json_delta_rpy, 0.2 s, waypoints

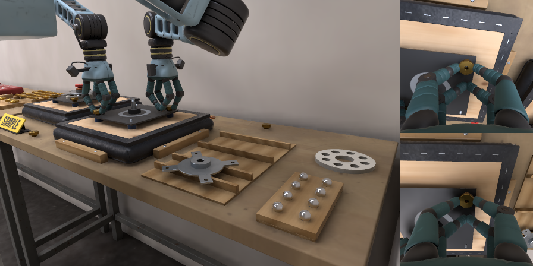R 406 -96 85, 0 0 -100, 2 -100 0, 18, tips 18 -17 130, 19 17 131, -19 6 127, -19 -5 127. L 300 50 85, 1 0 -100, -10 99 0, 18, tips 19 17 130, 19 -18 131, -19 -5 127, -19 6 127. Base. Camera -182 -669 255, 76 58 -30, 60 -80 -3

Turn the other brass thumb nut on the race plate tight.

{"right": {"position": {"x": -0.4, "y": -2.7, "z": 0.4}, "rotation": {"roll": 0.3, "pitch": 0.1, "yaw": 6.5}, "grip": 0.04, "thumb": {"thumb_x": 0.1, "thumb_y": 2.0, "thumb_z": -1.0}, "index": {"index_x": 0.0, "index_y": -3.5, "index_z": -1.5}, "middle": {"middle_x": 0.0, "middle_y": -1.5, "middle_z": -1.0}, "ring": {"ring_x": 0.0, "ring_y": 1.5, "ring_z": -1.0}}, "left": {"position": {"x": -0.1, "y": 2.9, "z": 0.6}, "rotation": {"roll": 0.5, "pitch": 0.1, "yaw": 6.5}, "grip": 0.05, "thumb": {"thumb_x": 0.5, "thumb_y": -2.0, "thumb_z": -1.0}, "index": {"index_x": 0.0, "index_y": 3.5, "index_z": -1.5}, "middle": {"middle_x": 0.0, "middle_y": 1.5, "middle_z": -1.0}, "ring": {"ring_x": 0.0, "ring_y": -1.5, "ring_z": -1.0}}, "base": {"forward": 0.0, "left": -0.1, "turn_left": 0.0}}
